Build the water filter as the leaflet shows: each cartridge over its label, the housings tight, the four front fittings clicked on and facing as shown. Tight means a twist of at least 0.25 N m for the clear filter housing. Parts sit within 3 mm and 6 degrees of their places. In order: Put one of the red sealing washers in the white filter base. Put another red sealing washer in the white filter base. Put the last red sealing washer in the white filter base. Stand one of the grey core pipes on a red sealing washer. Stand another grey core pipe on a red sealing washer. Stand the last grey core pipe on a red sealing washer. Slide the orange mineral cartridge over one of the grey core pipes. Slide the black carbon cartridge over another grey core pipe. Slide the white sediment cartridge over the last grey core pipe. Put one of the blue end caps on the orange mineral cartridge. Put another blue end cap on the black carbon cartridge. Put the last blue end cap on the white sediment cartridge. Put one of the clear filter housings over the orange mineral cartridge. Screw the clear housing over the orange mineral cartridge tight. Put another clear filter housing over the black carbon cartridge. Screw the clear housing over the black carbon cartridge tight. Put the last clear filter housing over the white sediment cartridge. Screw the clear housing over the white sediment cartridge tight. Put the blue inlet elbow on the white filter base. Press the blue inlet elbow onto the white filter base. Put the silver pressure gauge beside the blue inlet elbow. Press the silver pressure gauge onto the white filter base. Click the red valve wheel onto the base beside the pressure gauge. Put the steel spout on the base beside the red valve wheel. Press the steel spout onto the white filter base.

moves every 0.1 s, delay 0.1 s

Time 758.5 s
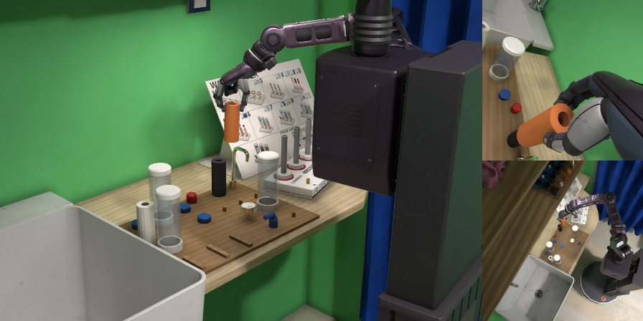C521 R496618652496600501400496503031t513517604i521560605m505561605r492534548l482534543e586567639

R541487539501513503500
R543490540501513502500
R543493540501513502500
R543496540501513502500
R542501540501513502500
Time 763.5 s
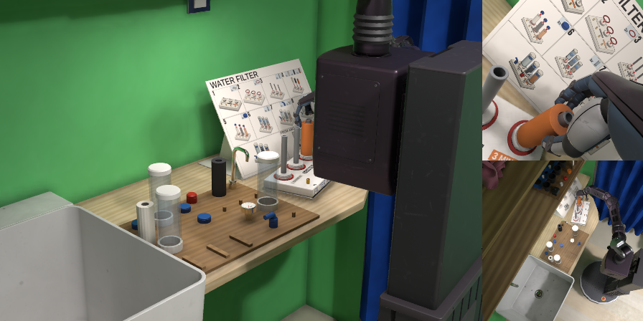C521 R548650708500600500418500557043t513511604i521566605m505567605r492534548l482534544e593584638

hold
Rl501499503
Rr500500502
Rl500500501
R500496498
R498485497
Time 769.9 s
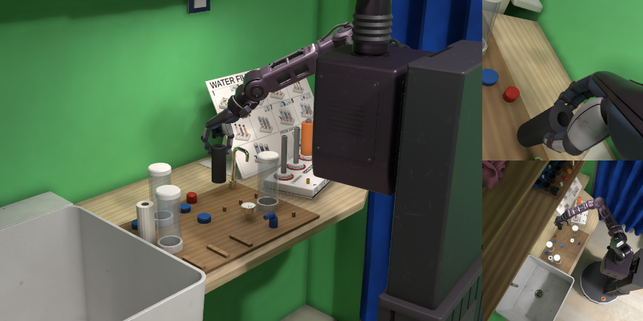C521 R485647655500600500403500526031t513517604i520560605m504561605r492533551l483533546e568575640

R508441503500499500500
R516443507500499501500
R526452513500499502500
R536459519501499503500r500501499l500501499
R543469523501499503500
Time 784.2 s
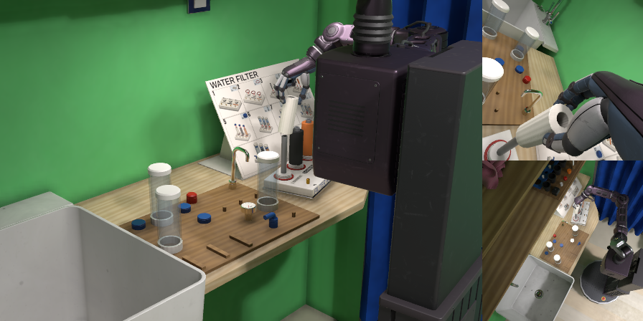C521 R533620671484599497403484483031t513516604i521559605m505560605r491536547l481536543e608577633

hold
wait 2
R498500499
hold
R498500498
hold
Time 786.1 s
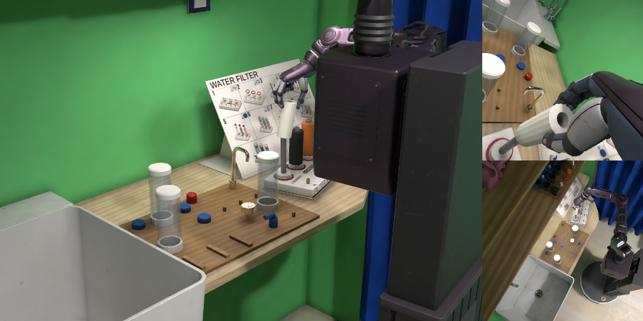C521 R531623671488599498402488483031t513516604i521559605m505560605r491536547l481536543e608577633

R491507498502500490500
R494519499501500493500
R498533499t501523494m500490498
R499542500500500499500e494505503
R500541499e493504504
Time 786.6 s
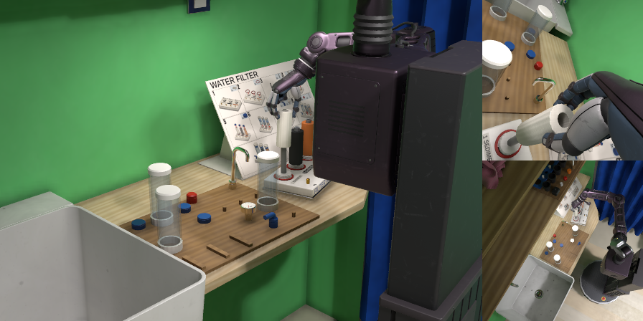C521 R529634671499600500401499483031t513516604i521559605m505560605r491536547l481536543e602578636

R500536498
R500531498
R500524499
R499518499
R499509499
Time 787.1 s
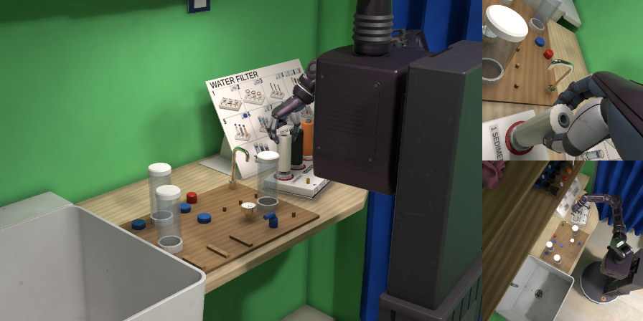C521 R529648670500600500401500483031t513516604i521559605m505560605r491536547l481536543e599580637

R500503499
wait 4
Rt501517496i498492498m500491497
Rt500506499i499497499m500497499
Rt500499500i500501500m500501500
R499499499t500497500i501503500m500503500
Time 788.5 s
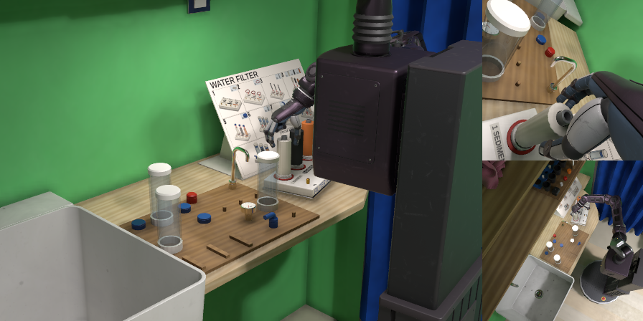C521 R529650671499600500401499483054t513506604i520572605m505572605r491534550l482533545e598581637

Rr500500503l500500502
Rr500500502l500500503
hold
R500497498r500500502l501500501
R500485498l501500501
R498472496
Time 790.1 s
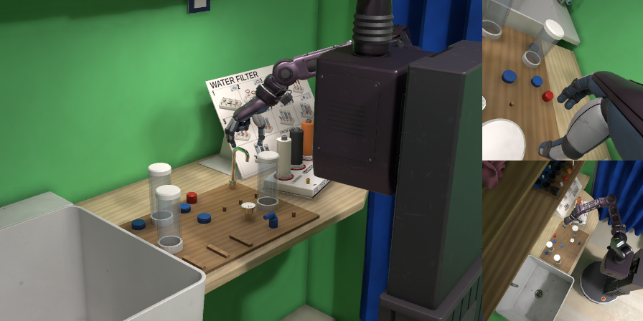C521 R501641641500600500400500492054t513506604i520572605m505572605r491534555l482533549e587578639

R466531462500503500500
R467534462499504500500
R468534464499504501500
R469533466500503501500
R476530474
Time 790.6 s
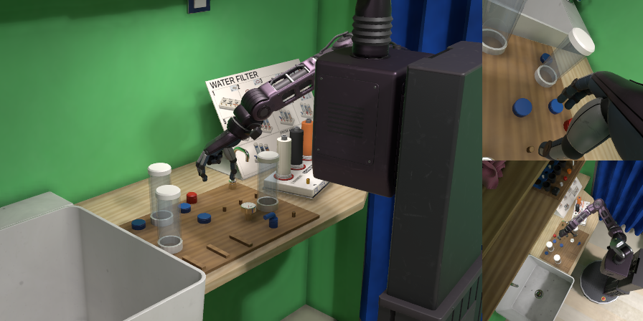C521 R484657622501600499400501497054t513506604i520572605m505572605r491534555l482533549e565584640

R485525483
R494515492500501501500
hold
hold
hold
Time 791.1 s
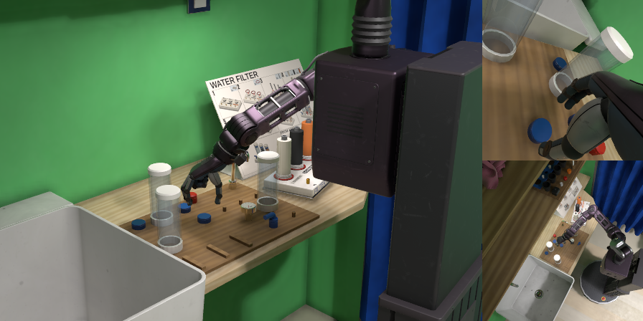C521 R477667614500600499400500499054t513506604i520572605m505572605r491534555l482533549e557593637

hold
hold
hold
R501500500
hold
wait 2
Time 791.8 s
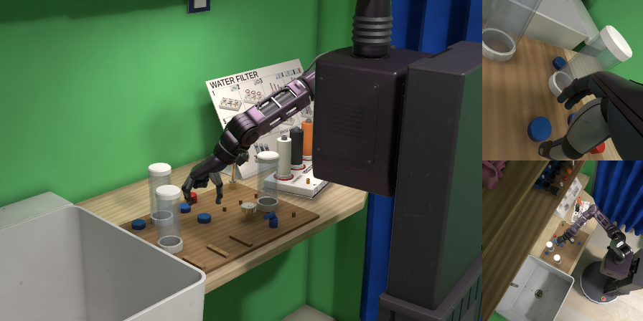C521 R478667615500600500400499499054t513506604i520572605m505572605r491534555l482533549e557593637

R500507499t500501500i500499500
R500515499501501499500t500509500i500495500m500496500r500500499
R500519499t500504500i500497500r501500500
R499518498t500512499i499494500m500494499r500500499l501500500
R499516498t500499500i500500501m500499500r500500501l501500501
R500514498i500501500
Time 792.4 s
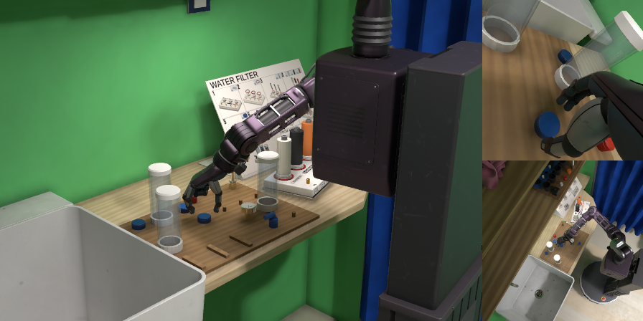C521 R477674615500600500400500500044t513512604i520568605m505568605r492534555l482533550e556598635

R501509499i500502500
hold
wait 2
Rt500506500i500495500m500495500
hold
Ri500495500m500495500
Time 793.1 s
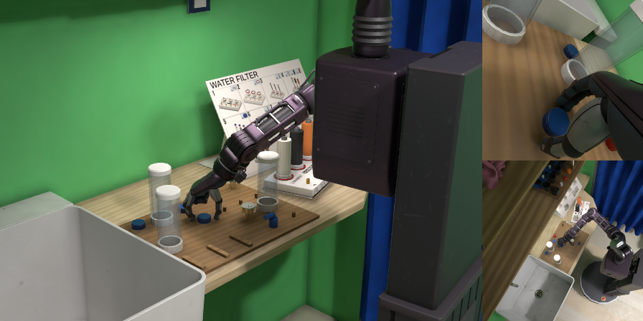C521 R477678615500600500400500500044t513511604i520568605m505568605r492534556l482533550e555600634

Rt500504500i500495500m500495500
Rt500504500i500495500m500495500
Rt500504500i500495500m500495500
Rt500504500i500495500m500495500
Rt500499500i500495500m500500499
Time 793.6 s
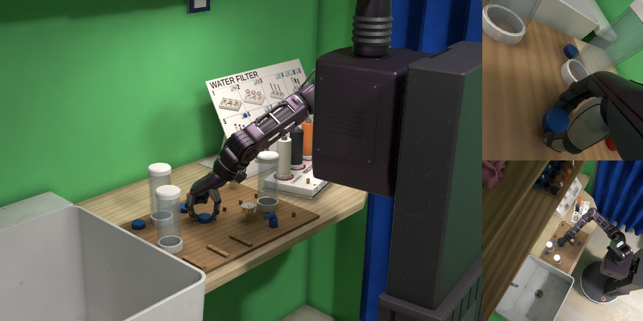C521 R477678615500600500400500500030t513517605i520560605m505560605r492534556l482533550e555600634

Rt500502500i500499500m500499500
Rt500510498i500497499m500496499r500500499l500500499
Rt501518496i499495498m500492498r500500497l500500498
Rt502520495i499492498m500491497
R500492500t502518495i499492498m499491496l501500498
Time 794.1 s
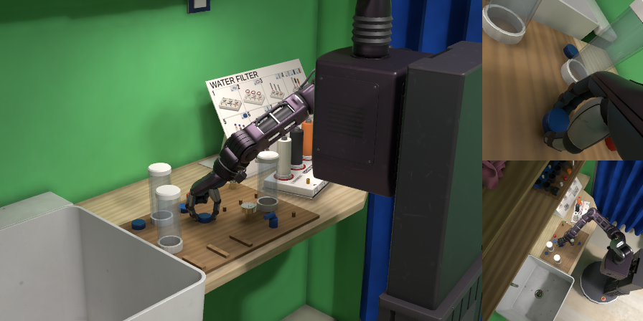C521 R477678615500600500400500500027t512519605i520558605m505559606r492534555l482533550e555600634

R500479500t502518495i499491498m499489496r500500498l501500498e503483505
R502463503r500500498
R504451507500501501500r500500498l500500498
R508447515500502501500
R513448524500503501500t501518495m500490497r500500498l500500498
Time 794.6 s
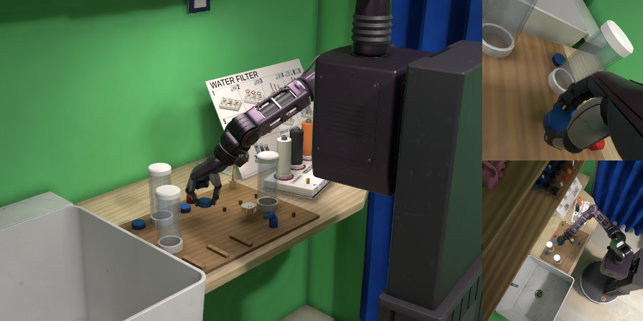C521 R478666616500600500400500500025t513520604i520557605m505558605r492534552l483533547e558592637

R517455533500504502500
R520463540500506502500e534474505
R522470546500506502500r500501498l500501498
R523475548501506502500
R525480550501507503500
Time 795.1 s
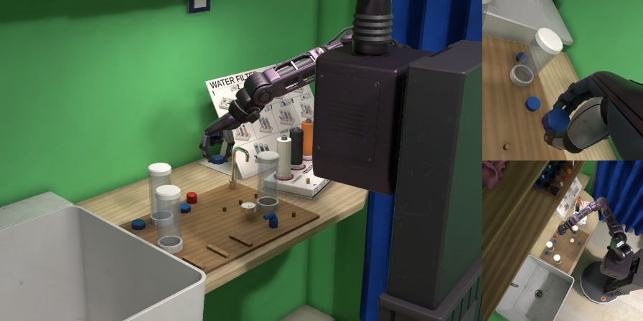C521 R486645634497600500400496508025t513520604i520557605m505558605r492534550l482534545e573578640

R526481550501507503500
R528483550501507503500r500501499l500501499
R530485548501507503500
R533488547501507503500
R535491547501507503500
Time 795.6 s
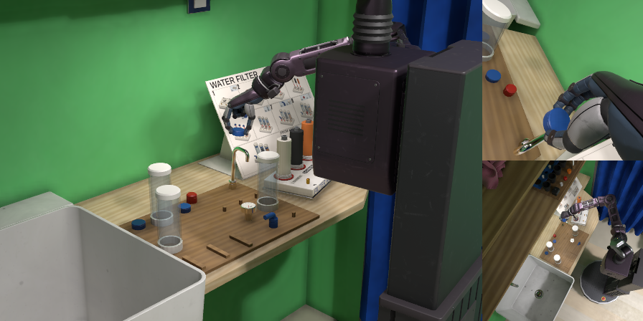C521 R501635661491600502403491521025t513520604i520557605m505558605r492535548l482535543e591577639

R537493545501507503500
R539495543501507502500
R541498541501507502500
R542500540502507502500
R544502539502507503500
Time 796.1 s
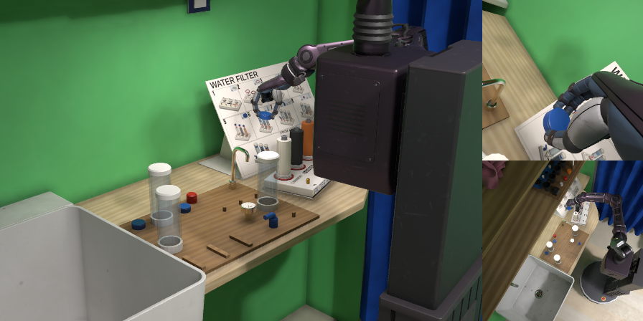C521 R518633682487599504406486531025t513520604i520557605m505558605r492535547l482535542e599578637

R545503538502507503500
R545504537501507503500
R544504537501507502500t500518495r499501499e498502501
R538505532502506502500
R527506523502504502500
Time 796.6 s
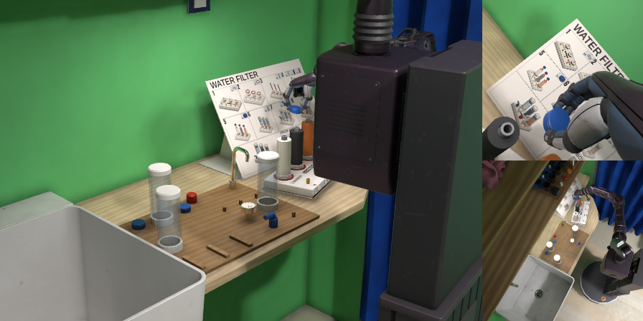C521 R541635702483598507411481542025t513520604i520557605m505558605r492536547l482535542e603580635

R516508513501503501500
hold
hold
hold
R500499498
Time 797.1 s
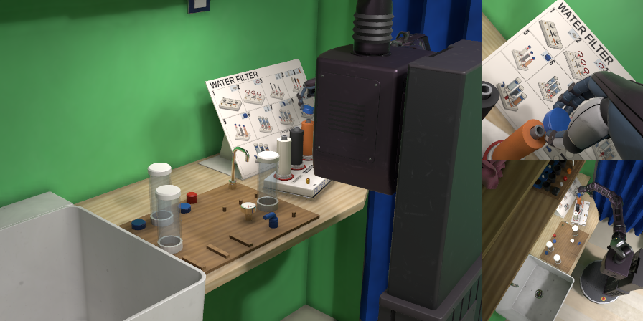C521 R548637709481598510414479546025t512520604i520557605m505558605r491536547l482535542e600582636

hold
hold
hold
R499499498
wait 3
R502505493500500498500
R503511489500500497500
R503512490500500497500
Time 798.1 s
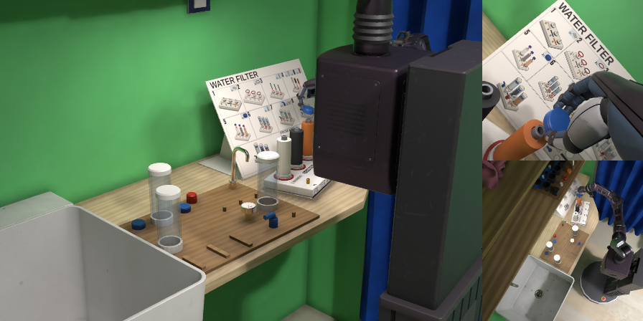C521 R549639708483598510413480546025t512520604i520557605m505558605r491536547l482535542e602582635

R500508495
R497504499
R496501501499500499500
R496500500498500496500
R497499500497500493500
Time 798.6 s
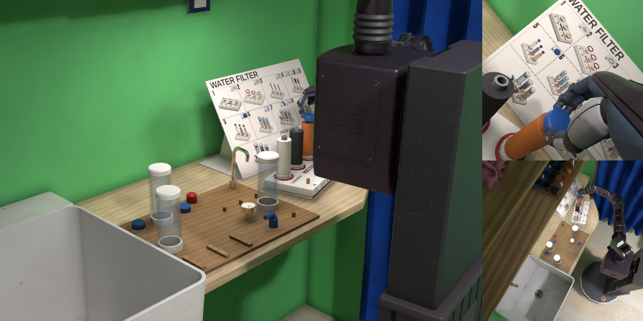C521 R549642707485599509413483546025t512520604i520557605m505558605r491536547l482535542e601583636

R497500499495500491500
R497500500495500490500
R497500500495500491500
R498500500496500492500
R500503498
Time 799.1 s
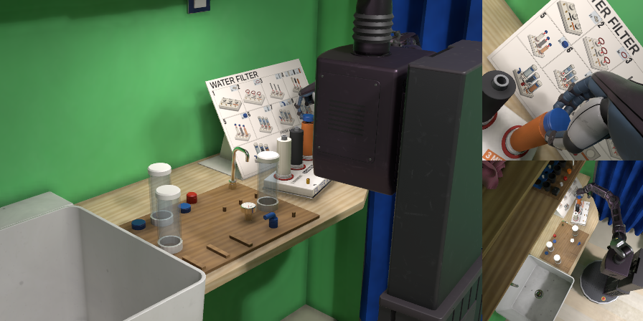C521 R548643707500600501412500547025t512520604i520557605m505558605r491536547l482535542e593582638

R501506498
R501505498
hold
hold
Rt502518495m500489496
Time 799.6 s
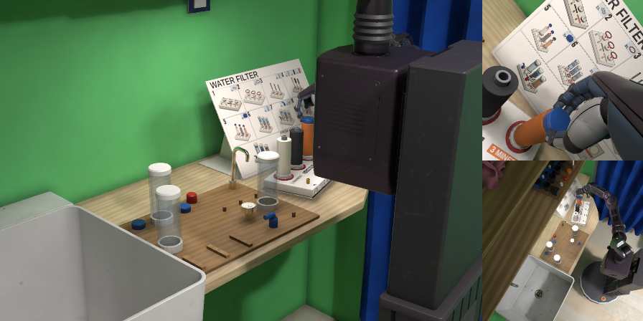C521 R548644707503600500412502547025t512520604i520557605m505558605r491536547l482535542e592583638

hold
R500499498t501509498i499496499m500494498
Rt499500500i500500501m500500501
Rt500498500i500502500m500502500
Rt500496500i500504500m500504500
Rt500491499i500511499m500510499r500500501l500500501
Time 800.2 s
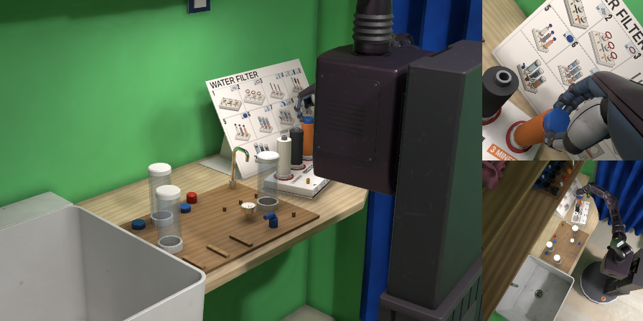C521 R548644707503600500412503547029t512517605i520559606m505560606r491536547l482535542e592583638

Rt500491500r501497503l500498504
Rt500495500i500507500m500506500r500499504l500499503
Rr500497504l501498505
Rr500500505l500500503
hold
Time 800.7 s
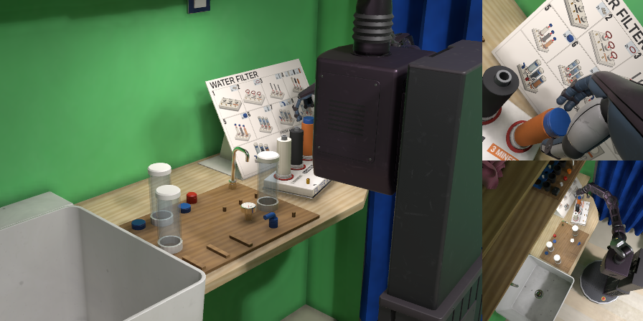C521 R549644707503600500412503547047t512510604i520569605m505569605r491534551l482533547e592583638

Rr500501503l500500501
Rr500500502l501500501
R498492497
R495481494
R486477485l500500501
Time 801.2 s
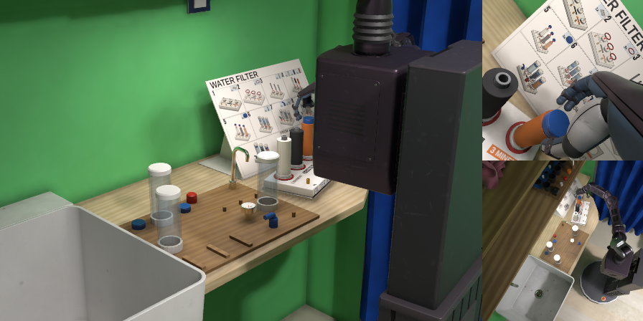C521 R548643707503600500412503547047t512510604i520569605m505569605r492534555l482533549e592582638

R472484472
R460492462
R455496459l500499501
R455497459500501501500
R456498458
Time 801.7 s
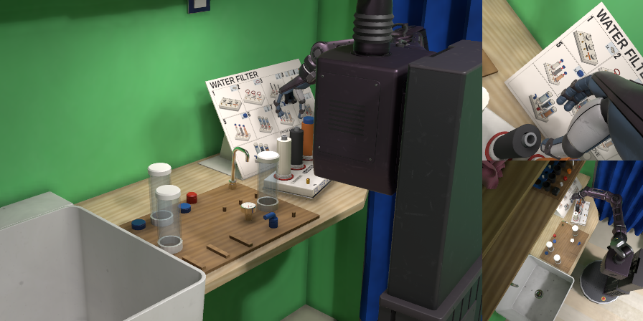C521 R532637692503600500412503547047t512510604i520569605m505569605r492534555l482533550e598578637

R456498458
R455500458
R455503458
R456507459499501501500
R457509459
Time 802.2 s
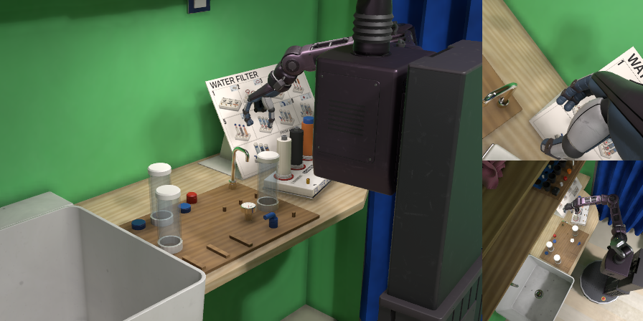C521 R510637672502600500412502547047t512510604i520569605m505569605r492534555l482532550e592577638

R457511460500501501500
R457513460
R458517460
R459519461e453491500
R459520461500501501500e449490497
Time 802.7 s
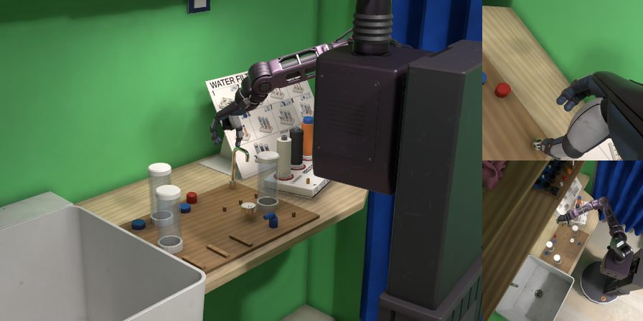C521 R489645652502600500412501548047t512510604i520569605m505569605r492534555l482532550e575580640

R459519463
R460521461
R462523465
R467531468500500501500
R475535476
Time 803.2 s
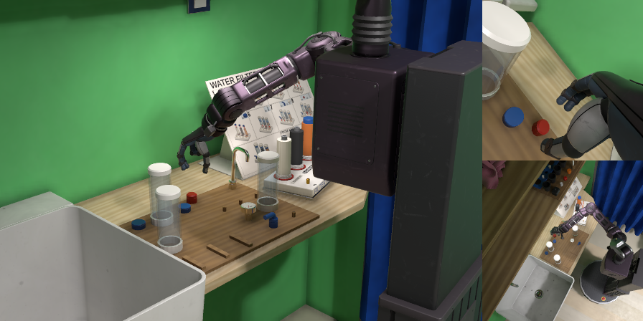C521 R469656634501600500413501549047t512510604i520569605m505569605r492534555l482532550e551582637

R487533486
R495524494
R500511498e496506497
hold
hold
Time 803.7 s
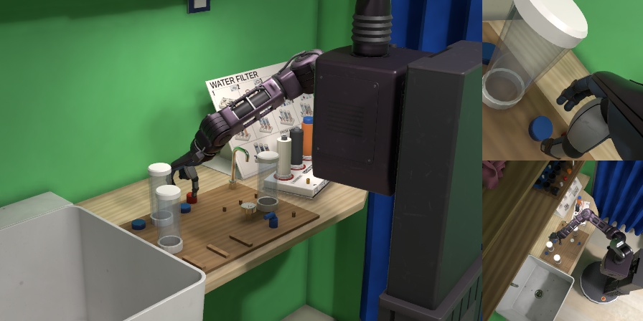C521 R464668629500600500413500549047t512510604i520569605m505569605r492534555l482532550e542592632

hold
R500507500
R500515500
R500519500500501500500
R500517499
R500515499
